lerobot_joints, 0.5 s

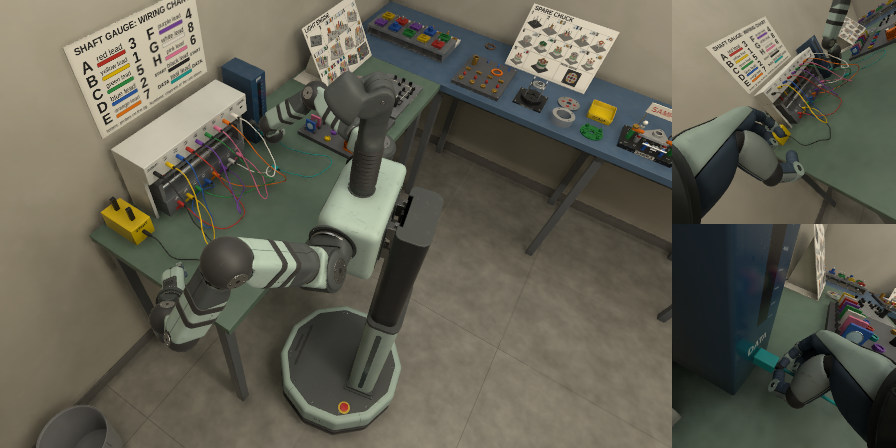R joints 98 36 30 72 55 25 66, 560 -502 888, 51 -13 -85, -21 -98 3, 0, tips 14 29 90, 16 43 91, 6 37 58, -9 34 52. L joints 156 33 -44 117 -61 -31 -64, 393 300 1101, 5 -41 -91, -68 66 -33, 13, tips 14 -21 90, 14 -58 91, 5 -36 63, -8 -34 56. Torso joints 808. Base. Camera -81 738 2106, 15 -60 -79, -93 -35 8
{"right_j1.pos": 97.8, "right_j2.pos": 36.4, "right_j3.pos": 30.3, "right_j4.pos": 72.5, "right_j5.pos": 54.6, "right_j6.pos": 25.2, "right_j7.pos": 66.1, "right_grip.pos": 0, "right_thumb_x.pos": 14.3, "right_thumb_y.pos": 29.2, "right_thumb_z.pos": 90.4, "right_index_x.pos": 16.0, "right_index_y.pos": 42.9, "right_index_z.pos": 91.5, "right_middle_x.pos": 5.8, "right_middle_y.pos": 36.9, "right_middle_z.pos": 57.9, "right_ring_x.pos": -8.8, "right_ring_y.pos": 33.7, "right_ring_z.pos": 52.2, "left_j1.pos": 155.7, "left_j2.pos": 33.0, "left_j3.pos": -44.4, "left_j4.pos": 117.2, "left_j5.pos": -61.5, "left_j6.pos": -30.6, "left_j7.pos": -64.1, "left_grip.pos": 17, "left_thumb_x.pos": 14.3, "left_thumb_y.pos": -21.3, "left_thumb_z.pos": 90.5, "left_index_x.pos": 14.4, "left_index_y.pos": -58.0, "left_index_z.pos": 91.1, "left_middle_x.pos": 4.9, "left_middle_y.pos": -36.5, "left_middle_z.pos": 62.6, "left_ring_x.pos": -8.3, "left_ring_y.pos": -33.8, "left_ring_z.pos": 55.7, "t1.pos": 807.9, "forward.pos": 0.0, "left.pos": 0.0, "turn_left.pos": 0.0}

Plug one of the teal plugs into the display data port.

{"right_j1.pos": 96.8, "right_j2.pos": 34.4, "right_j3.pos": 31.0, "right_j4.pos": 68.9, "right_j5.pos": 54.8, "right_j6.pos": 23.2, "right_j7.pos": 65.2, "right_grip.pos": 0, "right_thumb_x.pos": 15.2, "right_thumb_y.pos": 35.3, "right_thumb_z.pos": 87.9, "right_index_x.pos": 17.1, "right_index_y.pos": 37.4, "right_index_z.pos": 88.1, "right_middle_x.pos": 5.8, "right_middle_y.pos": 36.9, "right_middle_z.pos": 54.7, "right_ring_x.pos": -8.8, "right_ring_y.pos": 34.2, "right_ring_z.pos": 49.9, "left_j1.pos": 155.3, "left_j2.pos": 33.1, "left_j3.pos": -43.9, "left_j4.pos": 116.7, "left_j5.pos": -61.4, "left_j6.pos": -30.5, "left_j7.pos": -63.7, "left_grip.pos": 16, "left_thumb_x.pos": 14.5, "left_thumb_y.pos": -20.5, "left_thumb_z.pos": 90.2, "left_index_x.pos": 14.3, "left_index_y.pos": -57.5, "left_index_z.pos": 91.3, "left_middle_x.pos": 5.4, "left_middle_y.pos": -36.5, "left_middle_z.pos": 62.5, "left_ring_x.pos": -8.3, "left_ring_y.pos": -34.0, "left_ring_z.pos": 55.2, "t1.pos": 808.0, "forward.pos": -0.2, "left.pos": 0.0, "turn_left.pos": 0.0}
